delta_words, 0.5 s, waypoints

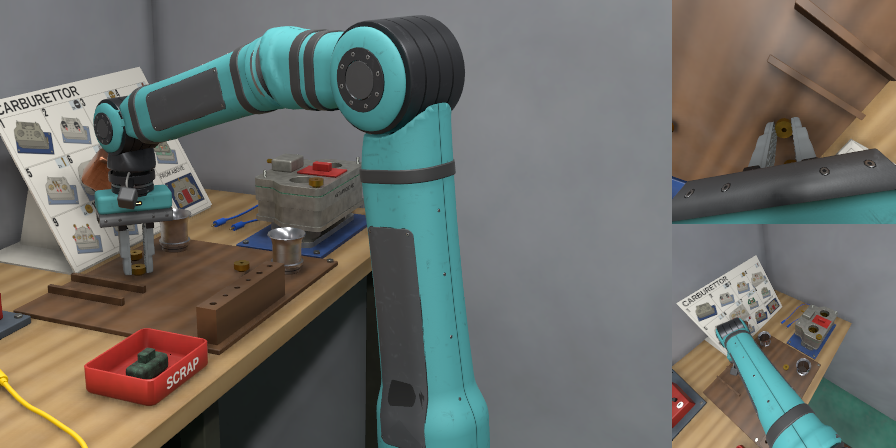R -310 524 1465, 0 100 0, -94 0 -33, 22. Camera 539, 0 30 95, 100 0 0

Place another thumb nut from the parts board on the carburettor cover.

R right 15 up 107 away 19 ccw 34 close 22
